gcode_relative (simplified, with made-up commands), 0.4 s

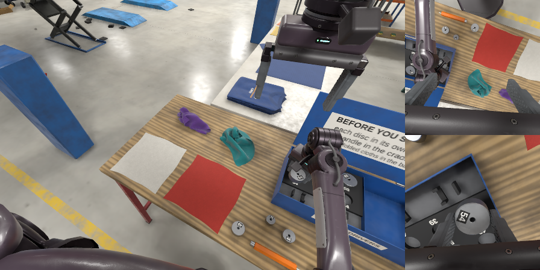R 563 -214 144, 5 -3 -100, 55 83 0, 53. L 441 -54 550, 0 0 -100, 0 100 0, 110. Base. Head 17 49. Camera 131 22 758, 63 20 -75, 30 -96 0

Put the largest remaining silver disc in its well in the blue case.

T1 G91 G1 X48.1 Y-68.3 Z-3.8 A-0.3 B-0.1 C12.4 S44.6
T2 G91 G1 X0.1 Y-0.7 Z0.0
